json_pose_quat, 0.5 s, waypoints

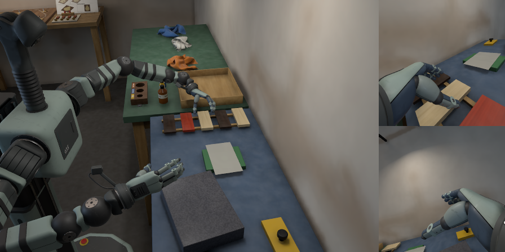R 504 -240 314, 36 92 -13, 87 -28 42, 81, tips 13 -10 103, 18 89 104, 3 90 105, -11 90 102. L 592 412 76, 8 -67 -74, -97 13 -22, 73, tips 13 3 105, 18 -82 106, 3 -83 105, -10 -83 102. Base. Camera 633 -869 874, -7 82 -57, 100 6 -3
{"right": {"position": [0.504, -0.240, 0.314], "rotation": [0.245, -0.516, -0.548, -0.611], "gripper": 0.081, "thumb": [0.013, -0.010, 0.103], "index": [0.018, 0.089, 0.104], "middle": [0.003, 0.090, 0.105], "ring": [-0.011, 0.090, 0.102]}, "left": {"position": [0.592, 0.412, 0.076], "rotation": [0.191, 0.587, -0.726, 0.304], "gripper": 0.073, "thumb": [0.013, 0.003, 0.105], "index": [0.018, -0.082, 0.106], "middle": [0.003, -0.083, 0.105], "ring": [-0.010, -0.083, 0.102]}, "base": [0.000, 0.000, 0.000]}

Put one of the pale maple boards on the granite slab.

{"right": {"rotation": [0.245, -0.516, -0.547, -0.612]}, "left": {"position": [0.591, 0.415, 0.030], "middle": [0.003, -0.082, 0.105], "ring": [-0.011, -0.083, 0.102]}}
